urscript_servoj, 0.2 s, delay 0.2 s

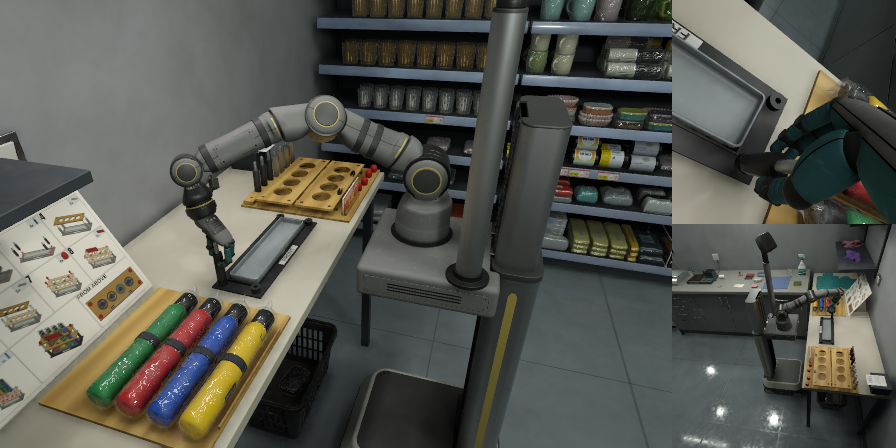R joints -7 57 38 61 -19 81 -126, 490 238 938, 33 -9 -94, -90 26 -34, 23, tips 13 21 104, 18 57 106, 3 57 105. Torso joints 581. Base. Camera -43 964 1524, 28 -82 -51, -95 -31 -2
servoj([-0.1252, 0.9968, 0.6655, 1.0635, -0.3230, 1.4179, -2.1977])
rq_move(181)
set_thumb([0.013, 0.021, 0.104])
set_index([0.018, 0.057, 0.106])
set_middle([0.003, 0.057, 0.105])
set_torso([0.581])
set_base([0.000, 0.000, 0.0000])

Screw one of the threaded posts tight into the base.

servoj([-0.1301, 1.0012, 0.6663, 1.0567, -0.3316, 1.4281, -2.2219])
rq_move(242)
set_thumb([0.014, 0.035, 0.101])
set_index([0.017, 0.045, 0.103])
set_middle([0.003, 0.051, 0.104])
set_base([0.000, 0.000, 0.0001])
